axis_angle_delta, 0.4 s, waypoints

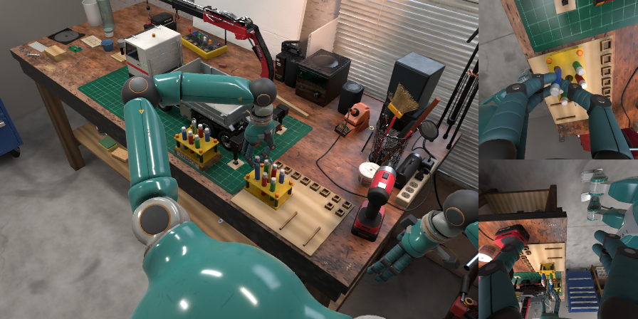R 360 -191 989, 4 33 -94, -99 12 0, 110, tips 0 -64 146, 12 63 147, -12 63 147. L 475 233 961, -1 0 -100, 90 -43 -1, 6, tips 0 11 145, 12 -11 147, -12 -12 146. Base. Camera -227 -184 1735, 60 41 -69, 57 -82 0

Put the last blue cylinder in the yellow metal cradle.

right position: 0.1 -0.1 -0.1; gripper: 11.0; thumb: 0.0 0.0 0.0; index: 0.0 -0.1 0.1; middle: 0.0 -0.1 0.1
left position: 0.1 -0.2 -0.8; rotation: 0.61 0.80 -0.01 2.7; gripper: 0.0; thumb: 0.0 -0.2 -0.1; index: 0.0 0.4 -0.1; middle: 0.0 0.2 -0.1
base: 0.0 0.0 0.0
